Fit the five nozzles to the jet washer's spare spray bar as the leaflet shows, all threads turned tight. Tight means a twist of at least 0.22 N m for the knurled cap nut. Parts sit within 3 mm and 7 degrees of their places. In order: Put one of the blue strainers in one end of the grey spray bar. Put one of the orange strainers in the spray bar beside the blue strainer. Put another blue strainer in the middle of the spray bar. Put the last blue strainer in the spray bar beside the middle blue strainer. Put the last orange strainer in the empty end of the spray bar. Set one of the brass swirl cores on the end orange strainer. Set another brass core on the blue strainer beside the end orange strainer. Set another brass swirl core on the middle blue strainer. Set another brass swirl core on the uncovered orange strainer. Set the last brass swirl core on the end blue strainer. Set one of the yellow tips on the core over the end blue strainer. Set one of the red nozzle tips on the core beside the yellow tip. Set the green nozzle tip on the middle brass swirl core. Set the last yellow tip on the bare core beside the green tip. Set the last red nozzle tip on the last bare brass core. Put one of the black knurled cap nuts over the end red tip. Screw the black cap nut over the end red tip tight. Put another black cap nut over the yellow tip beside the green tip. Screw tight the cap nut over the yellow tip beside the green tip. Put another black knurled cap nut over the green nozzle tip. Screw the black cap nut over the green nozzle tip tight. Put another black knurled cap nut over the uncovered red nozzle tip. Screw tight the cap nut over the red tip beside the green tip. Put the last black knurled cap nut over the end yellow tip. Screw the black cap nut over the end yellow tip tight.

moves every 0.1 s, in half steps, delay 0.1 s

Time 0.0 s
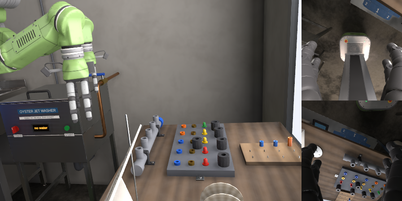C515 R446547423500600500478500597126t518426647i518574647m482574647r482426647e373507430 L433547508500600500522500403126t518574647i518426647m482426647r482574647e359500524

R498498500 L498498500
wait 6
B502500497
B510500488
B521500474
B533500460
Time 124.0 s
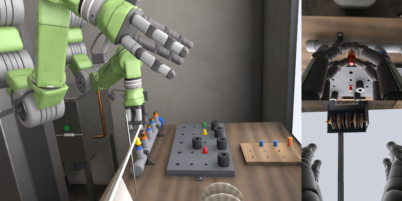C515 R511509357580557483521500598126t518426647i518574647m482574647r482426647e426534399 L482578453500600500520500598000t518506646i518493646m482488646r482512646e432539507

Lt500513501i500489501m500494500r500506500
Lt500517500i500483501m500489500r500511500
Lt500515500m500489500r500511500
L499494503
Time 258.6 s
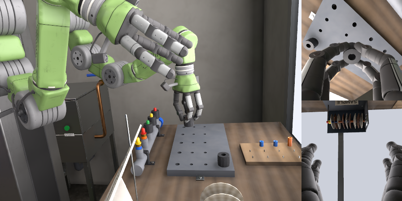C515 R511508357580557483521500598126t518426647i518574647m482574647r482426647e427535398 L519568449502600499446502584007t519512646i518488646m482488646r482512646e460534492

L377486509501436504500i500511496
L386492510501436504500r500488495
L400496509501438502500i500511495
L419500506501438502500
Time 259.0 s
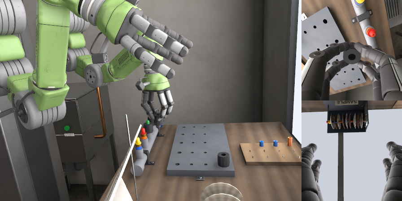C515 R511508357580557483521500598126t518426647i518574647m482574647r482426647e427535398 L496566451501600499414502551007t519512646i518488646m482488646r482512646e442533500

L438504505501440504500
L459506505501450504500
L477506502501464502500t500493497m500511495r500487494
L490502502500480500500i500512495
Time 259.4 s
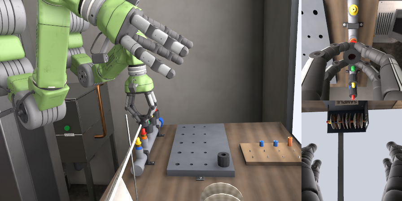C515 R511508357580557483521500598126t518426647i518574647m482574647r482426647e428535398 L486567452500600500401500517007t519512646i518489646m482488646r482512646e436533503

hold
Lm500511495
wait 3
Lt499492497i500513495m500512495r500486494
L499500503
hold
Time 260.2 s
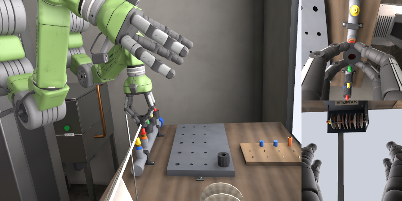C515 R511508357580557483521500598126t518426647i518574647m482574647r482426647e427535398 L486567452500600500401500514007t519512646i518489646m482489645r482512646e436533504

hold
hold
L498504501t499493497i500512495m500511496r500487495
L500510500i500511495m500510496r500488495
L501516502e501506502
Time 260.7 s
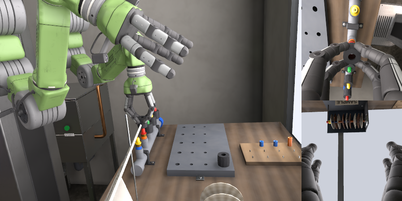C515 R511508357580557483521500598126t518426647i518574647m482574647r482426647e427535398 L486568452500600500401500514007t519512646i518489646m482488646r482512646e436533504

L499522503e497506503
L497528503t500494497
L497530503
L499528503
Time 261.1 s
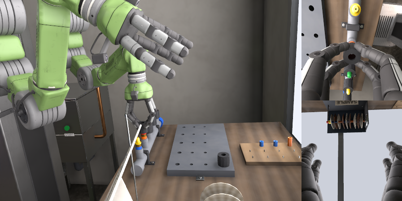C515 R511508357580557483521500598126t518426647i518574647m482574647r482426647e427535398 L486574452500600500401500514007t519512645i518489646m482488646r482512646e435537504

L498526501t499493497i500512495m500512495r500487495
L499520503t499492497i500513494m500513494r500486494
L499514503i500514494r500485494
hold
